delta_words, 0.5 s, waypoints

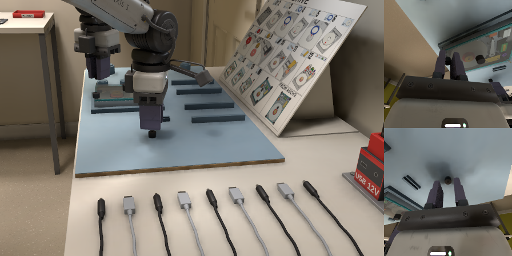R -68 301 726, 0 100 0, -5 0 -100, 26. L -216 273 945, 0 100 0, 91 0 -41, 15. Base. Camera 347, 1 40 92, 100 -3 0

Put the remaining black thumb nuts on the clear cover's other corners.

R right 0 L left 6 down 3 away 3 ccw 6 close 15 B500500500
